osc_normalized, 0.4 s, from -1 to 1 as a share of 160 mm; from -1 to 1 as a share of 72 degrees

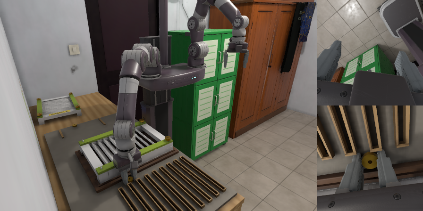R 425 -538 26, 0 0 -100, 1 -100 0, 26. L 327 209 354, 0 0 -100, -71 -70 0, 94. Base. Camera 982 -780 592, -75 53 -39, 58 81 -2

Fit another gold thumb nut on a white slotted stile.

[0.005, -0.001, 0.087, 0.002, 0.001, 0.000, 1.00, 0.000, 0.000, 0.000, 0.000, 0.000, 0.000, -1.00, 0.000, 0.000, 0.000]
